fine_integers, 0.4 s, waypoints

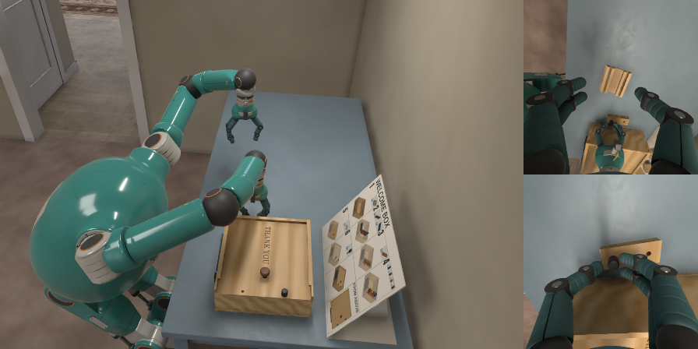R 425 164 54, 0 -1 -100, 100 6 0, 23, tips 0 -20 145, 12 20 146, -12 21 146. L 351 404 209, -1 0 -100, 97 26 -1, 69, tips 0 44 146, 12 -42 147, -12 -42 147. Base. Camera 555 -870 1090, -8 77 -63, 99 13 4
42508,16386,5361,21510,22813,-57,2263,0,-1960,14488,1152,1975,14617,-1152,2051,14614,35072,40357,20874,-19074,-24853,95,6900,0,4364,14569,1152,-4244,14674,-1152,-4247,14678,0,0,0

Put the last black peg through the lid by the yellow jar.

42527,16363,4207,21562,22946,22,2218,0,-2019,14568,1151,1945,14695,-1152,1920,14691,35075,40325,20875,-19198,-24755,86,6928,0,4392,14569,1152,-4251,14676,-1152,-4254,14680,-1,-1,0
